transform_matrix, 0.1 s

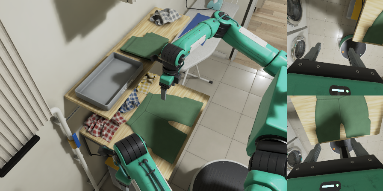R 534 67 320, 0 0 -100, 0 -100 0, 87. L 463 488 333, 1 0 -100, 0 -100 0, 80. Base. Camera 285 716 1110, 32 -55 -77, -87 -50 -1
right matrix: 1.000 -0.001 0.004 0.534 -0.001 -1.000 0.001 0.067 0.004 -0.001 -1.000 0.320; gripper: 0.087
left matrix: 1.000 0.000 0.013 0.463 0.000 -1.000 -0.003 0.488 0.013 0.003 -1.000 0.333; gripper: 0.080
base: 0.000 0.000 0.000

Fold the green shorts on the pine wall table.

right matrix: 1.000 -0.001 0.022 0.527 -0.001 -1.000 0.001 0.071 0.022 -0.001 -1.000 0.308; gripper: 0.050
left matrix: 0.999 0.000 0.051 0.471 0.000 -1.000 -0.002 0.473 0.051 0.002 -0.999 0.314; gripper: 0.050
base: 0.000 0.000 0.001
